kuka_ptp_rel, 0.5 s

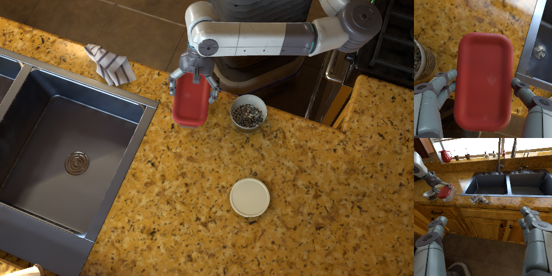R joints 56 48 -32 122 -100 61 -87, 500 -39 263, 47 76 -46, 83 -55 -6, 126, tips 0 -75 146, 12 74 147, -12 74 147. L joints -16 78 32 114 -117 90 -12, 466 517 76, 28 26 -92, 87 -48 13, 92, tips 0 57 146, 12 -52 147, -12 -52 147. Torso joints 255. Camera 600 1027 1151, -10 -33 -94, -92 40 -4

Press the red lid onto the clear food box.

L: PTP_REL {A1 0.68, A2 10.31, A3 -6.69, A4 -2.87, A5 5.19, A6 -3.80, A7 4.18}
L: GRIP(76.5)
